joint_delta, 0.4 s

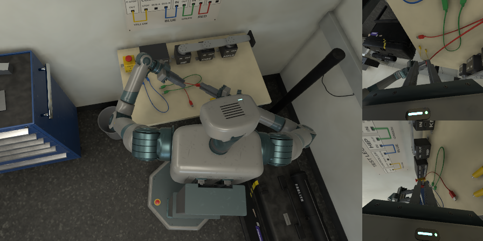R joints 26 45 -65 120 1 -17 -31, 533 -26 128, 57 78 -26, -38 -3 -93, 12. L joints 25 24 -17 104 86 -96 -32, 524 91 163, -14 -80 -58, 92 11 -37, 28. Torso joints 852. Base. Camera -160 185 1395, 35 -7 -93, 2 -100 8

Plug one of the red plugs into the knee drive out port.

R500500500501500500500488 L529448459437472520476500 B500500500
